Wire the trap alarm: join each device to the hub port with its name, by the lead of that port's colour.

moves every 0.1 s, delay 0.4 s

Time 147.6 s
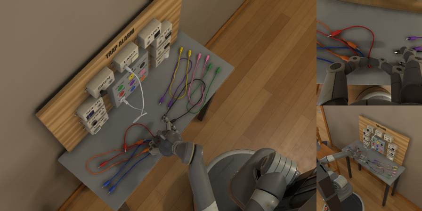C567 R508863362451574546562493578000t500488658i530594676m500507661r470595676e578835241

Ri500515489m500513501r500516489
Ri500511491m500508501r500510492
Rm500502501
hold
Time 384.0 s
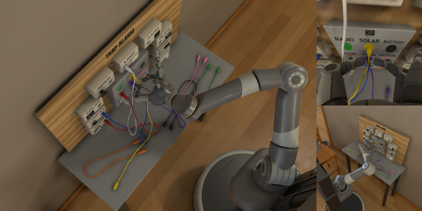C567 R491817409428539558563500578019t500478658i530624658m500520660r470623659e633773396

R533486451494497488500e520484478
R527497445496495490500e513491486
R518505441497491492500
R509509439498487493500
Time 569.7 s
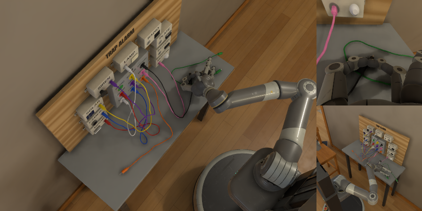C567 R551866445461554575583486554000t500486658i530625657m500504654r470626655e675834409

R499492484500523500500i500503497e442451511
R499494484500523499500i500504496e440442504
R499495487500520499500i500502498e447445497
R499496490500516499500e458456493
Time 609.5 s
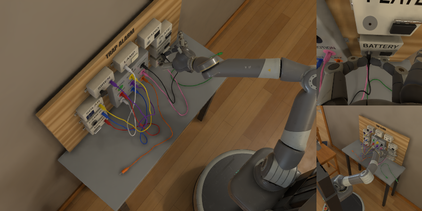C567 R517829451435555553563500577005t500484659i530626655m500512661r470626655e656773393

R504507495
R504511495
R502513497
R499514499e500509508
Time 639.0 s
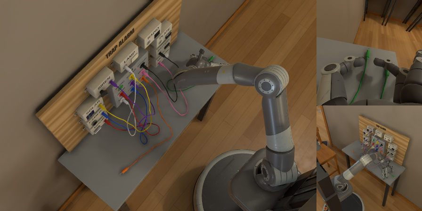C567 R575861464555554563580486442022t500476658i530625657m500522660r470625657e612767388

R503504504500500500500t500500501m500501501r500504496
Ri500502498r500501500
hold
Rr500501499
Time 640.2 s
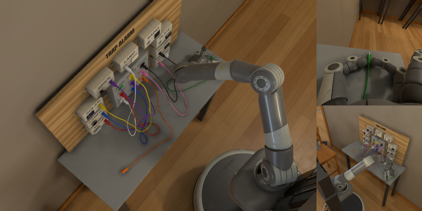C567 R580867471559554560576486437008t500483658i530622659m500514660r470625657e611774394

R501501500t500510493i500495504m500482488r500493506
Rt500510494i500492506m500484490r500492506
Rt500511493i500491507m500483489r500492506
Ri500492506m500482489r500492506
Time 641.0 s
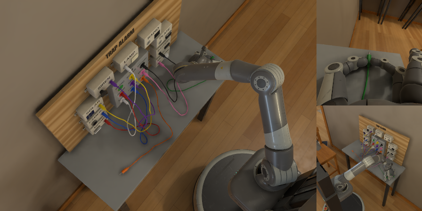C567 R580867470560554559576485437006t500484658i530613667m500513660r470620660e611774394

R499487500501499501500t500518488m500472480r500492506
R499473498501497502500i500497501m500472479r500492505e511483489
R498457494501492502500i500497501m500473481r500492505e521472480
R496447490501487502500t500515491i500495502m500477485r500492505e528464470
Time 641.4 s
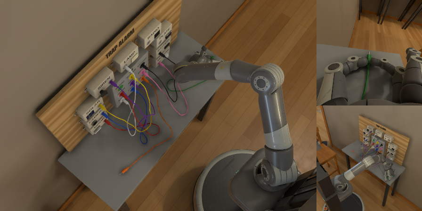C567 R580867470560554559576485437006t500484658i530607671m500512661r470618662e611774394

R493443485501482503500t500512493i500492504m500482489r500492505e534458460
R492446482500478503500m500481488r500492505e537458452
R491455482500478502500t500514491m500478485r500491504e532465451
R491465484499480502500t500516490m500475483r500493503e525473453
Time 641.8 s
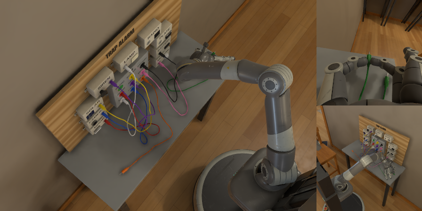C567 R579853469553555565582487444005t500484659i530601674m500512661r470607669e616767389

R491470486499482502500t500518488m500472480e519477453
R493475488500486502500t500519487i500500499m500471478
R494482490500490501500
R494486492499492501500t500517489m500474482r500498501
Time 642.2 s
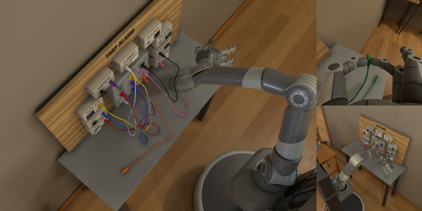C567 R574832462528556578596490472005t500484659i530594677m500513661r470597675e631749369

R495486492499492501500t500514491i500496502m500478486r500495502
R495487492499492501500t500510494i500495502m500483490r500494502e487490458
R495488492499492501500i500498501m500485491r500498501e475491450
R494487491500492501500t500511493i500502499m500482489r500502500e467495445
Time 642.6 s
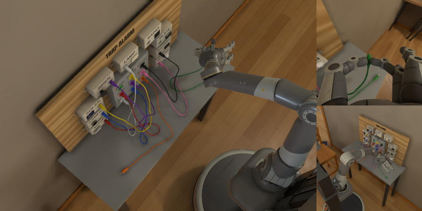C567 R571822457512557582599492492005t500484659i530593676m500513661r470595676e637741351

R493485490500491500500t500513492i500504499m500479487r500503499e466499446
R491482489499489501500t500515490i500503499m500477484r500503499
R491480489499489501500t500517489i500502499m500474482
R490480488500489501500t500518488m500472480
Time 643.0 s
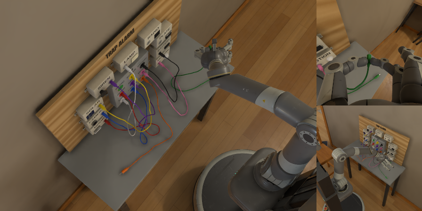C567 R568816453501558582600493504005t500484659i530590678m500513661r470591678e631737333

R490483488500489500500t500516490i500499500m500475483r500498500
R492486490500491500500t500512492i500494502m500480487r500495502
R494490493500494500500t500509494i500496502m500485491
R494492494500495500500i500499500r500499500
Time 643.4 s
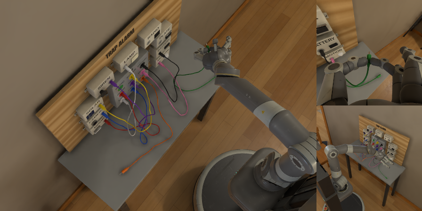C567 R564808448487558581598494519005t500484659i530594677m500513661r470594677e622737313

R493492493499494500500i500503499r500502499
R494491493499494500500
R494491493500495501500i500503499r500503499
R494491493500495501500
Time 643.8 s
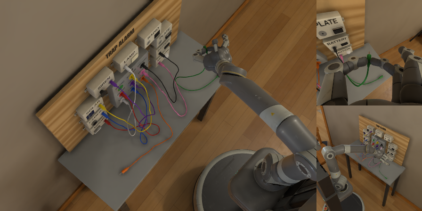C567 R561803444478557579595495531005t500484659i530590678m500513661r470590678e626737308

R494491493500494500500
R493492493499494500500
R492492493499495500500
R491491492500494500500
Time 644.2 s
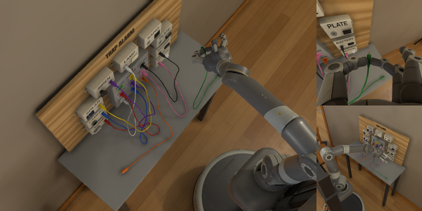C567 R558799440471558576592496539005t500484659i530593677m500513661r470592677e630737307

R490491492500494500500
R490490491500494501500
R490491492500494501500
R490491491500494500500
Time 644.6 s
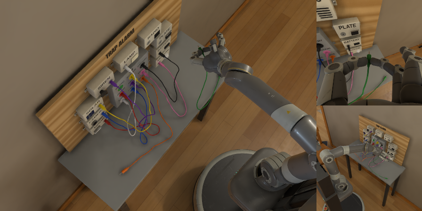C567 R554795437464558573589496546005t500484659i530593677m500513661r470593677e637737309

R490491492500494500500
R487491491500493501500
R482491489499492501500
R478490488499492501500
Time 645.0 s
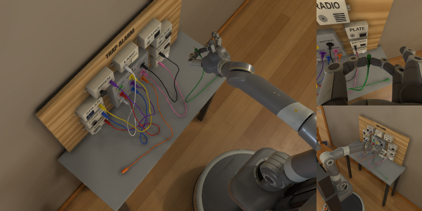C567 R550791433457558570584496554005t500484659i530593677m500513661r470593677e644737311

R477490488500491501500
R477490489500491501500
R476493492500493501500
R475497496500494501500
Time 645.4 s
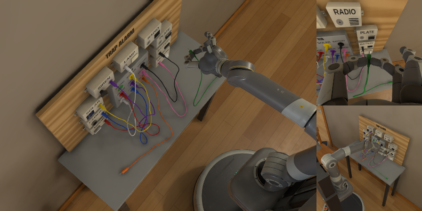C567 R543787429449558564577498563005t500484659i530593677m500513661r470593677e649737316

R474498497500495501500
R475497497500495501500
R476498498500496501500
R481500503500497501500
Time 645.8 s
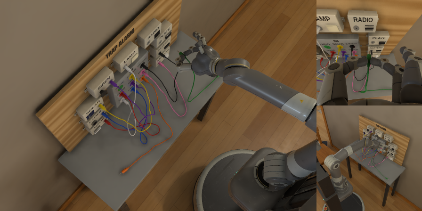C567 R532783424442557558570498572005t500484659i530593677m500513661r470593677e651738323

R485501507
R487500507500499501500i500501500m500484490r500501499
R486501507t500509495
R486500507500499500500
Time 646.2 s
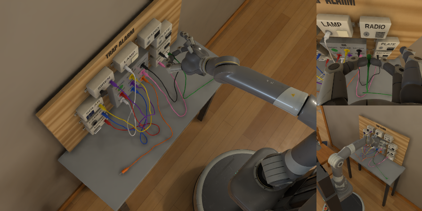C567 R522783424437557554565499576005t500484659i530593677m500513661r470593677e647737330

R486501507500499500500r500501500
R487501508
R488500509
R488499509e492503514
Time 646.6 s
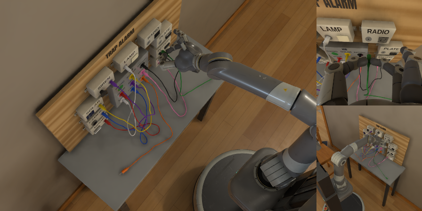C567 R515783427436556553564500577005t500484659i530595677m500512661r470594676e642737335

R490500508
hold
hold
R500499499
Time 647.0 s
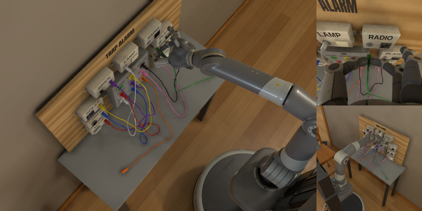C567 R510783430436557552563500578005t500484659i530595677m500512661r470595676e637738339

hold
hold
hold
hold
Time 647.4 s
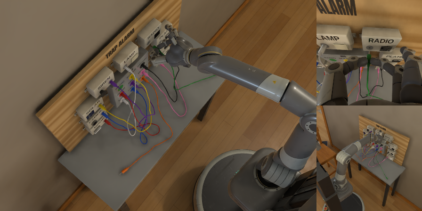C567 R508783432436556552563500578005t500484659i530595677m500512661r470595676e635739343

hold
Ri500512493r500512494
Ri500517490r500517490
Ri500517490r500517490
Ri500516489r500516489
Ri500514490r500513490
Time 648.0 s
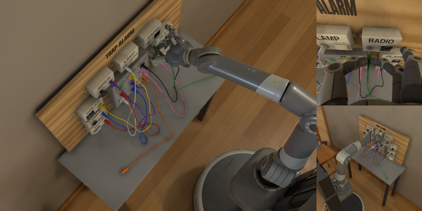C567 R508783432436556552563500578005t500484659i530595677m500512661r470595676e635739343

Ri500511491r500511491
Ri500508494r500507494
hold
hold
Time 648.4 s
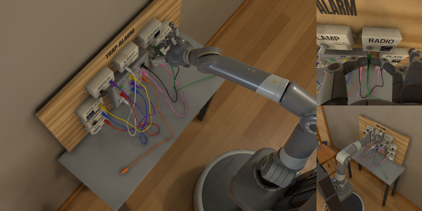C567 R508783432436556552563500578005t500484659i530614665m500512661r470614665e635739343

R499499502499499499500
R498499503497499498500
R498500503497499498500e505506522
R499500502498499499500e507507522
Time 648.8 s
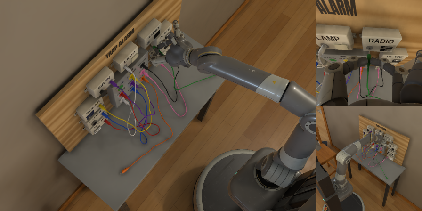C567 R508783432436556552563500578005t500484659i530626656m500512661r470625656e635739343

R500500502498499499500e504505513
R500499500e501502505
Re500500501
hold
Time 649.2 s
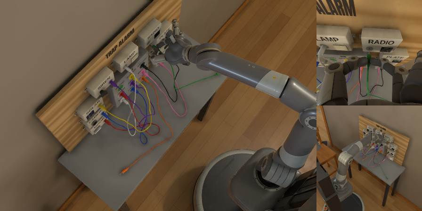C567 R507783433437559550562501578005t500484659i530626655m500512661r470625656e636740349

hold
hold
hold
R501500499 B501500500
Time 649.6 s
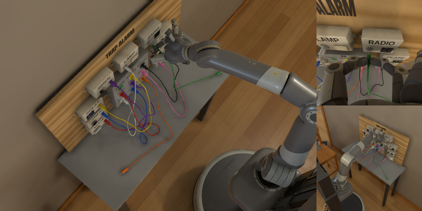C567 R507783433437561548561501579005t500484659i530626655m500512661r470625656e637742352

R503500498 B503500500
R504500496 B506500500
R505500495 B508500500
R506500494 B509500500
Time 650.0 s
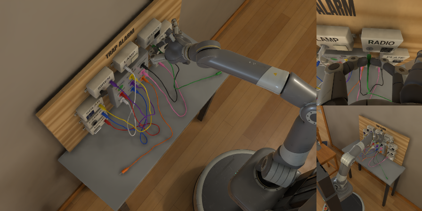C567 R507783433437561548561501579005t500484659i530626655m500512661r470625656e637742352

R507500493 B510500500
R507500492 B511500500
R508500492 B512500500
R508500492 B512500500
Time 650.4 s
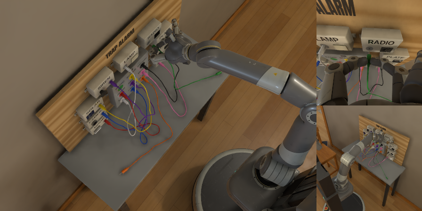C567 R507783433437560548561501579005t500484659i530626655m500512661r470625656e637741352

R507500492 B511500500
R507500492 B509500500
R506499494 B508500500
R505500496 B507500500
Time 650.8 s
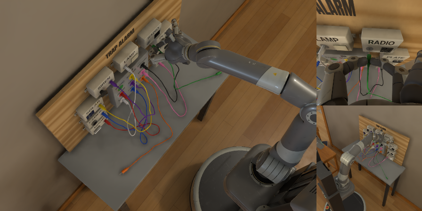C567 R507783433437560548561501579005t500484659i530626655m500512661r470625656e637740352

R503501497 B505500500
hold
hold
hold
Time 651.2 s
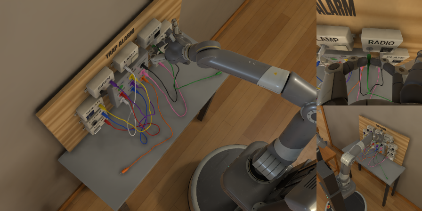C567 R507783433437560548561501579005t500484659i530626655m500512661r470625656e638740353

hold
R499500501499500499500
R498499502498500499500
R497499502498500498500
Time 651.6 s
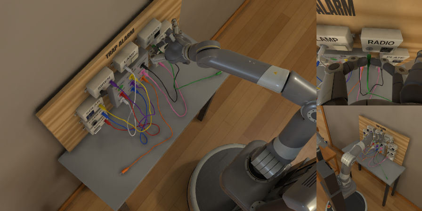C567 R507783433437561548561501579005t500484659i530626655m500512661r470625656e638740353

R497499502498499498500
hold
hold
R501500500
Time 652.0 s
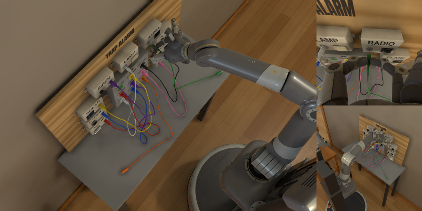C567 R506783433437562547561502579005t500484659i530626655m500512661r470625656e637740354

hold
hold
hold
hold
